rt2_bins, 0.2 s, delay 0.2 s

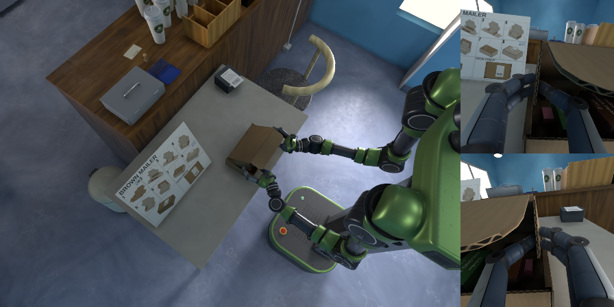R 520 -100 888, 100 2 -2, 2 -100 -1, 0, tips 0 -6 141, 12 9 145, -12 9 145. L 519 120 889, 100 -2 -1, -2 -100 0, 0, tips 0 5 142, 12 -9 145, -12 -10 145. Base. Camera 357 579 2170, 19 -34 -92, -83 -56 4

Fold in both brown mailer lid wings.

0 128 128 128 128 128 128 255 128 128 128 128 128 128 128 128 128 128 128 128 128 128 128 244 128 130 128 128 126 128 128 126 128 128 128 128
